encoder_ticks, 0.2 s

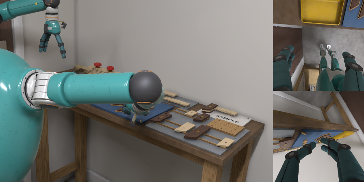R joints 82 105 -83 126 129 -6 -116, 492 -248 55, 57 61 -54, -59 77 25, 12, tips 0 -15 146, 12 14 147, -12 14 147. L joints 122 74 -66 106 -65 106 -25, 439 198 237, 0 0 -100, 0 -100 0, 126, tips 0 75 145, 12 -74 147, -12 -74 147. Torso joints 418. Base. Camera -595 -1062 640, 76 56 -34, 61 -79 5
2977,3246,1108,3487,3515,1975,729,12,0,-15,146,12,14,147,-12,14,147,3438,2890,1301,3258,1307,3251,1762,126,0,75,145,12,-74,147,-12,-74,147,418,0,0,2048

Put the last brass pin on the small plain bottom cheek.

2759,3238,1320,3484,3742,1992,478,13,0,-16,146,12,14,147,-12,14,147,3438,2889,1301,3258,1307,3252,1762,126,0,75,145,12,-74,147,-12,-74,147,418,0,0,2048
